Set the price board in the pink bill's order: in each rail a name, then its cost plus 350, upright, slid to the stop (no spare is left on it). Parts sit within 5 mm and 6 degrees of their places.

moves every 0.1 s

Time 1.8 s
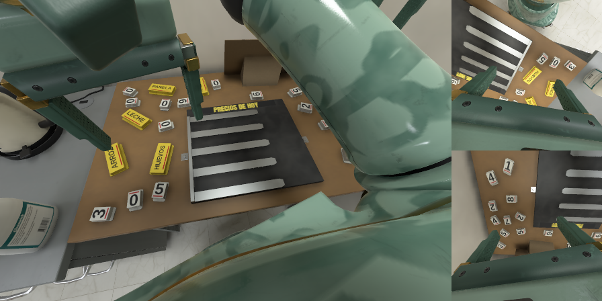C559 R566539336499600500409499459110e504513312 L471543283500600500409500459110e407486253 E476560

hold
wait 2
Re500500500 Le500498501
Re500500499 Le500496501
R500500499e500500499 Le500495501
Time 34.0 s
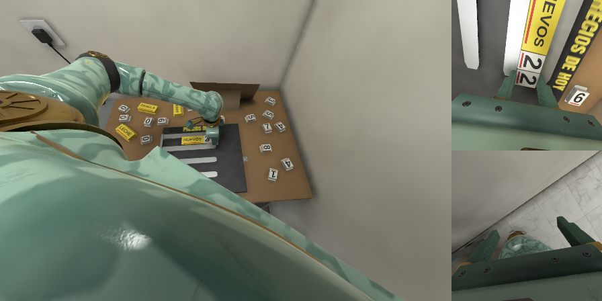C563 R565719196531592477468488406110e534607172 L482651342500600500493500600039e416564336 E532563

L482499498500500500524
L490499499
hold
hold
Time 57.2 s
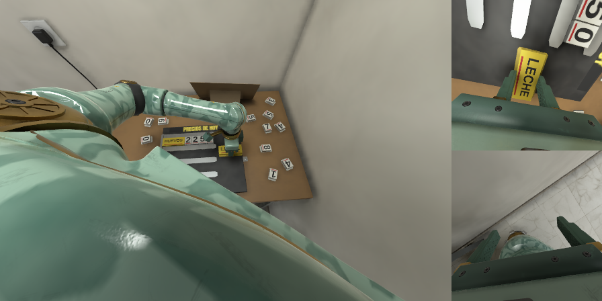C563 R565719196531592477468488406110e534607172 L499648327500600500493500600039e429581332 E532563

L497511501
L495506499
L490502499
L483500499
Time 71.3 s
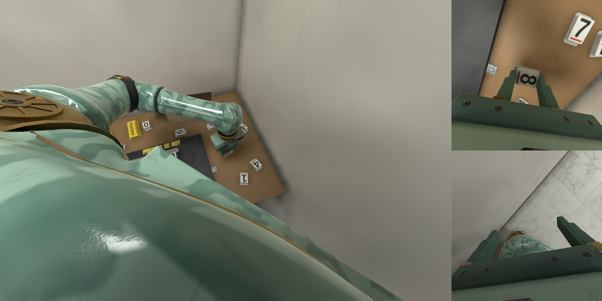C563 R565719196531592477468488406110e534607172 L494644323500600501582499557039e424577332 E532563

L455500482499458501500
L453500481499456500500
L452500481499455500500
L452500481499455501500
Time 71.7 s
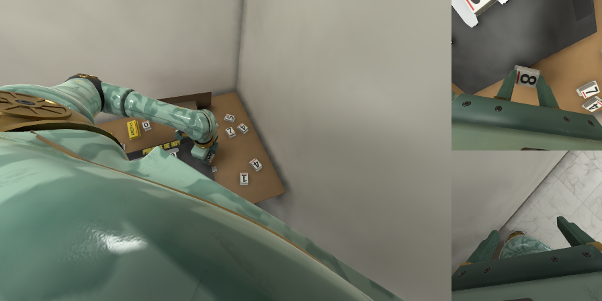C563 R565719196531592477468488406110e534607172 L475643316501600500532500595039e406572327 E532563

L456500482499458501500
L461501485499463500500
L469508488500471500500
L478514491500479501500
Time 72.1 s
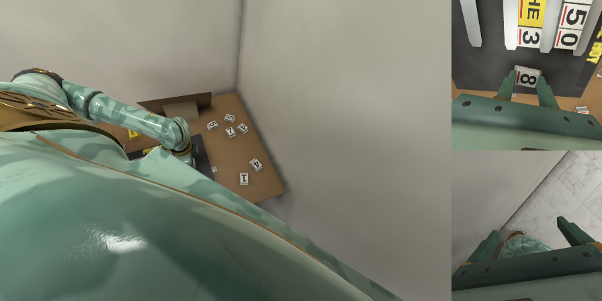C563 R565719196531592477468488406110e534607172 L458645309500600500479500598039e392564320 E532563

L489510495499489501500
L496503498500496500500
L499500500
hold
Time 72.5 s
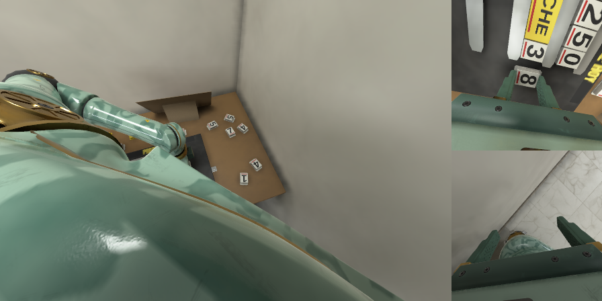C563 R565719196531592477468488406110e534607172 L455647308500600500469500595039e391564318 E532563

hold
hold
L501500500
L501500501
hold
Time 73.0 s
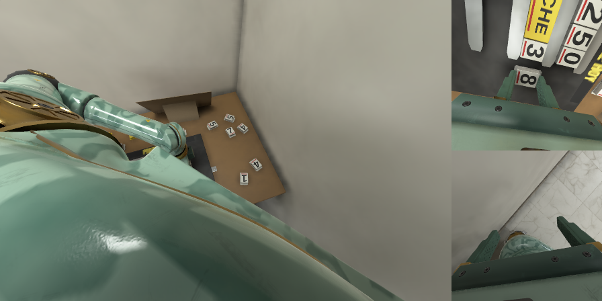C563 R565719196531592477468488406110e534607172 L456648308500600500469500595039e391564319 E532563

hold
hold
L500505499
L500509499
L499508499
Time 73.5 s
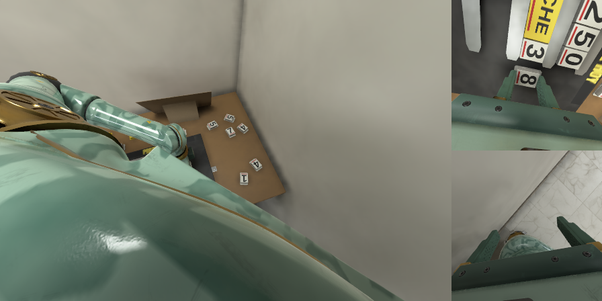C563 R565719196531592477468488406110e534607172 L456649308500600500469500595039e391565318 E532563

L497505499
L491502497
L485500495
L480500493
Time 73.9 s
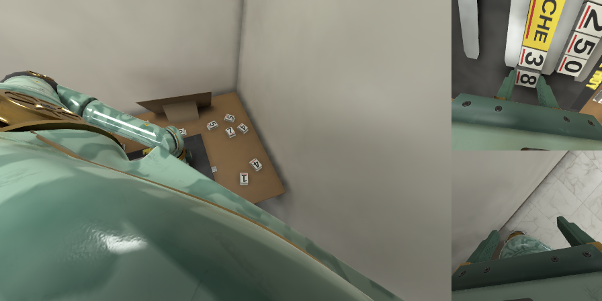C563 R565719196531592477468488406110e534607172 L453651307500600500469500595039e389563317 E532563

L477500492
L478499492
L482499494499500500524
L490499497
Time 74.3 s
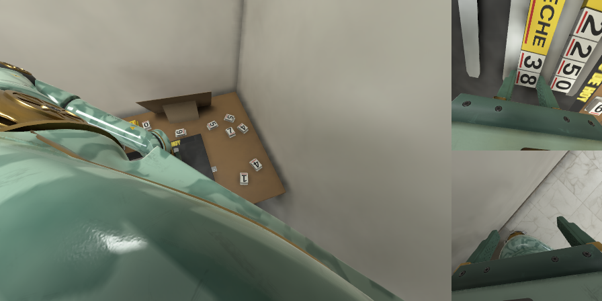C563 R565719196531592477468488406110e534607172 L444651304500600500469500595040e385556315 E532563

hold
hold
L500497500
L500485500
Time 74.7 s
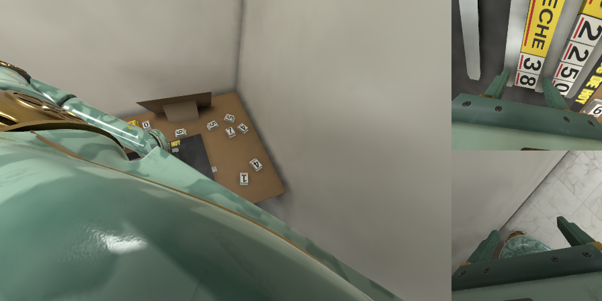C563 R565719196531592477468488406110e534607172 L443650304500600499469500595063e384555314 E532563

L500473500
L500479500
L500491500
hold
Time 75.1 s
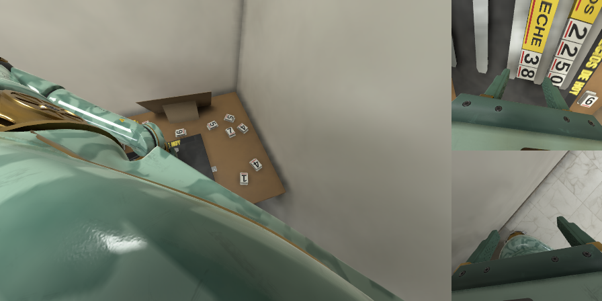C563 R565719196531592477468488406110e534607172 L443643304500600500469500595063e382550314 E532563

hold
hold
B496501507
L500500500 B489504521
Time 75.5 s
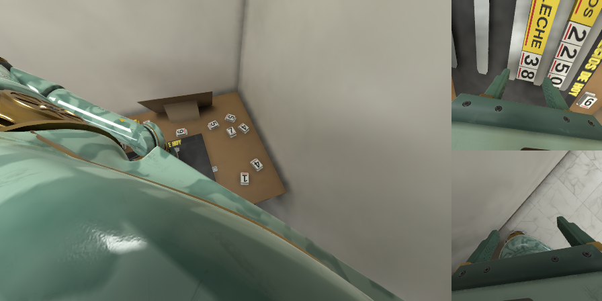C563 R564719196531592477468488406110e533607171 L442643304500600499469501595063e383550315 E532563

B482507535
B475509548
B469511560
B464512568
